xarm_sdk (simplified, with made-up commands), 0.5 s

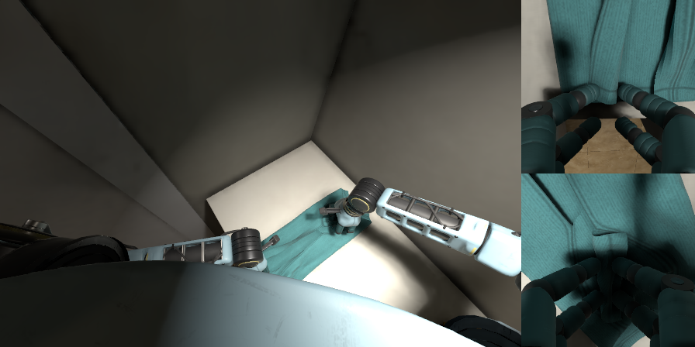R 369 -206 29, 0 0 -100, 97 25 0, 9, tips 18 -14 130, 19 11 130, -19 11 130, -19 -12 130. L 182 47 26, -4 -5 -100, -71 -70 6, 16, tips 18 17 131, 19 -15 131, -19 -15 130, -19 15 130. Base. Camera 118 12 717, 49 10 -87, 19 -98 0
right.set_servo_cartesian([368.7, -206.3, 28.8, -179.8, -0.1, 104.2])
right.set_gripper_position(68)
right.move_thumb(18.2, -13.9, 130.3)
right.move_index(18.6, 11.3, 129.6)
right.move_middle(-18.6, 11.4, 129.8)
right.move_ring(-18.6, -11.8, 130.0)
left.set_servo_cartesian([181.9, 47.5, 25.9, 176.4, -0.1, -45.1])
left.set_gripper_position(121)
left.move_thumb(18.2, 17.0, 130.9)
left.move_index(18.6, -15.1, 130.6)
left.move_middle(-18.6, -14.5, 130.5)
left.move_ring(-18.6, 14.9, 130.5)
base.move(0.0, 0.0, 0.0)

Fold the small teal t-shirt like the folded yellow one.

right.set_servo_cartesian([367.3, -207.1, 29.2, -179.8, -0.2, 104.2])
right.set_gripper_position(210)
right.move_thumb(19.0, -21.1, 131.9)
right.move_index(18.6, 22.1, 131.3)
right.move_middle(-18.6, 21.1, 131.5)
right.move_ring(-18.6, -21.6, 131.7)
left.set_servo_cartesian([183.9, 49.8, 28.5, 169.2, 0.0, -45.1])
left.set_gripper_position(210)
left.move_thumb(18.2, 22.2, 131.1)
left.move_index(18.6, -21.7, 131.3)
left.move_middle(-18.6, -21.6, 131.1)
left.move_ring(-18.6, 20.9, 130.5)
